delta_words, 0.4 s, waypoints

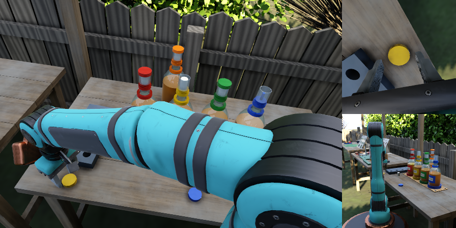R -271 649 372, 0 100 0, -46 0 -89, 59. Camera 691, 6 69 72, 100 -9 0

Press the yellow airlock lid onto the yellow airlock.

R down 22 away 1
